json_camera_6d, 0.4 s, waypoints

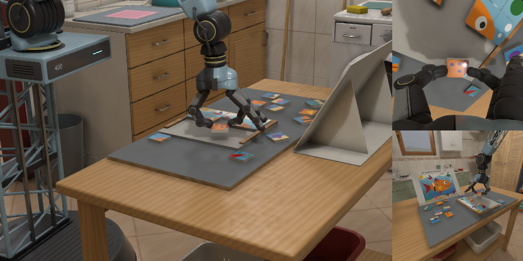R 69 -13 1784, 9 94 33, 99 -4 -15, 39, tips 0 -33 158, 30 117 163, 0 30 160, -30 113 166. Camera 667, -3 -94 -35
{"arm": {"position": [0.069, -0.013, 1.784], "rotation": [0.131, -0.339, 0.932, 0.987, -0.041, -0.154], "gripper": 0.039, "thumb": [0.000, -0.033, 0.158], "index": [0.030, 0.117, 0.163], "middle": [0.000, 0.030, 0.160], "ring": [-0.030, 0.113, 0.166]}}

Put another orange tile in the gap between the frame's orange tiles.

{"arm": {"position": [0.079, -0.045, 1.870], "rotation": [-0.651, -0.253, 0.716, 0.755, -0.321, 0.572], "gripper": 0.024, "thumb": [0.000, -0.032, 0.157], "index": [0.030, 0.119, 0.162], "middle": [0.000, 0.027, 0.159], "ring": [-0.030, 0.113, 0.166]}}
